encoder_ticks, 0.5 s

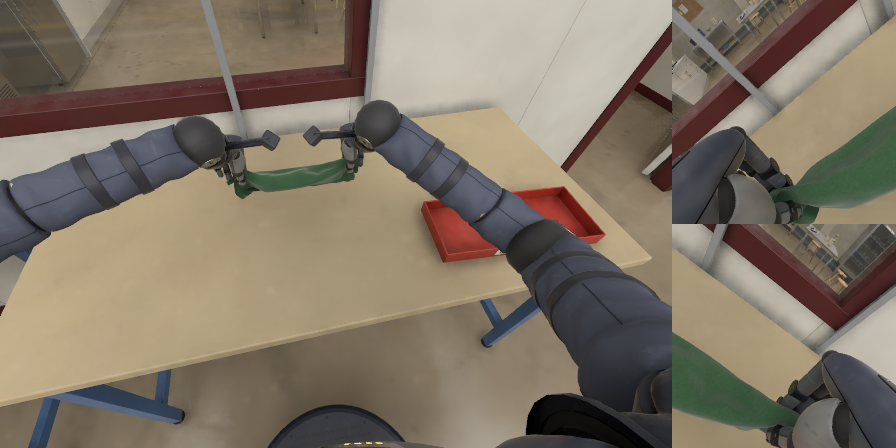R joints 53 26 -49 95 25 -82 46, 645 -125 132, 11 0 -99, 99 1 11, 0, tips 14 34 126, 20 50 125, 4 49 126, -12 47 122, -28 90 109. L joints 77 33 -84 94 40 -70 68, 644 116 131, 10 0 -99, -99 0 -10, 1, tips 15 -34 125, 19 -50 125, 4 -50 126, -13 -47 122, -28 -49 109. Torso joints 683. Base. Camera 125 -12 588, 61 -10 -79, -16 -99 0
2648,2342,1492,3127,2329,1118,2569,0,14,34,126,20,50,125,4,49,126,-12,47,122,-28,90,109,2926,2426,1088,3120,2502,1250,2823,1,15,-34,125,19,-50,125,4,-50,126,-13,-47,122,-28,-49,109,683,0,0,2048

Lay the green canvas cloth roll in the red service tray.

2648,2342,1492,3128,2329,1118,2569,1,18,61,115,20,36,119,5,42,122,-12,47,122,-28,90,109,2926,2427,1088,3121,2502,1249,2823,0,17,-60,116,19,-36,120,5,-44,123,-13,-47,122,-28,-50,109,684,0,0,2032
